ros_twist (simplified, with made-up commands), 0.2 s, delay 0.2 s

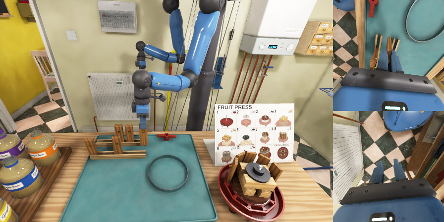R 285 -267 183, 0 0 -100, 0 100 0, 30. L 467 362 176, 0 -2 -100, 30 95 -1, 11. Base. Camera 625 925 617, -37 -76 -53, -91 41 5

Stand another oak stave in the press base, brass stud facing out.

right_twist: {linear: {x: 0.000, y: 0.000, z: 0.000}, angular: {x: 0.00, y: 0.00, z: 0.00}}
right_gripper: {position: 0.030}
left_twist: {linear: {x: -0.048, y: 0.251, z: 0.032}, angular: {x: -0.02, y: 0.00, z: 0.34}}
left_gripper: {position: 0.000}
cmd_vel: {linear: {x: 0.000, y: 0.000}, angular: {z: 0.00}}
